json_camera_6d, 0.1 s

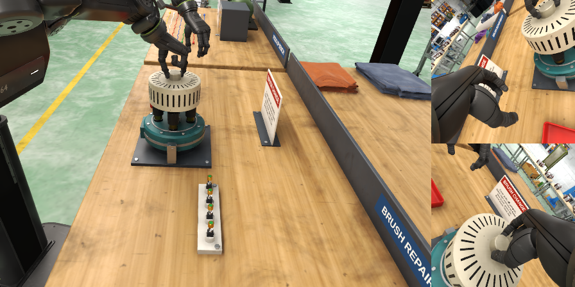R -110 -184 840, -7 82 56, 91 -18 37, 13, tips 12 23 104, 13 60 105, 6 37 53, -8 34 48, -18 35 43. L -66 -296 1019, -7 83 56, -72 -43 55, 39, tips 13 -14 104, 20 -65 105, 5 -66 105, -8 -33 56, -18 -33 50. Base. Camera 1435, 7 -82 -56
{"right": {"position": [-0.110, -0.184, 0.840], "rotation": [-0.411, -0.539, 0.736, 0.909, -0.182, 0.375], "gripper": 0.013, "thumb": [0.012, 0.023, 0.104], "index": [0.013, 0.060, 0.105], "middle": [0.006, 0.037, 0.053], "ring": [-0.008, 0.034, 0.048], "little": [-0.018, 0.035, 0.043]}, "left": {"position": [-0.066, -0.296, 1.019], "rotation": [-0.694, 0.360, -0.623, -0.716, -0.432, 0.548], "gripper": 0.039, "thumb": [0.013, -0.014, 0.104], "index": [0.020, -0.065, 0.105], "middle": [0.005, -0.066, 0.105], "ring": [-0.008, -0.033, 0.056], "little": [-0.018, -0.033, 0.050]}, "base": [0.000, 0.000, 0.000]}

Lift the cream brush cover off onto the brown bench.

{"right": {"position": [-0.109, -0.189, 0.837], "rotation": [-0.411, -0.538, 0.736, 0.909, -0.182, 0.375], "gripper": 0.000, "thumb": [0.018, 0.061, 0.084], "index": [0.020, 0.019, 0.082], "middle": [0.006, 0.037, 0.053], "ring": [-0.008, 0.035, 0.047], "little": [-0.018, 0.034, 0.043]}, "left": {"position": [-0.066, -0.296, 1.019], "rotation": [-0.694, 0.360, -0.624, -0.716, -0.432, 0.547], "gripper": 0.039, "thumb": [0.013, -0.013, 0.104], "index": [0.020, -0.065, 0.105], "middle": [0.005, -0.066, 0.105], "ring": [-0.009, -0.034, 0.055], "little": [-0.018, -0.033, 0.050]}, "base": [0.000, 0.000, 0.000]}
